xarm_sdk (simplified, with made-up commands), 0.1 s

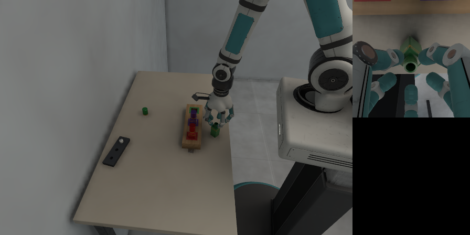R 367 -50 91, 0 -1 -100, -70 -71 1, 40, tips 0 -28 146, 26 -9 146, 17 23 147, -16 23 146, -27 -9 147. Base. Camera 322 670 771, 22 -69 -68, -96 -29 -2
arm.set_servo_cartesian([366.5, -49.7, 91.5, 179.7, -0.2, -44.6])
arm.set_gripper_position(215)
arm.move_thumb(0.0, -28.0, 146.1)
arm.move_index(26.4, -8.6, 146.4)
arm.move_middle(16.6, 22.6, 146.7)
arm.move_ring(-16.5, 22.6, 146.3)
arm.move_little(-26.7, -8.5, 146.7)
base.move(0.0, 0.0, 0.0)

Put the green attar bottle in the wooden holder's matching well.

arm.set_servo_cartesian([366.1, -49.7, 88.8, 179.7, -0.1, -44.7])
arm.set_gripper_position(189)
arm.move_thumb(0.0, -25.0, 146.1)
arm.move_index(23.4, -7.6, 146.4)
arm.move_middle(13.6, 19.6, 146.8)
arm.move_ring(-14.5, 19.6, 146.3)
arm.move_little(-22.7, -7.5, 146.7)
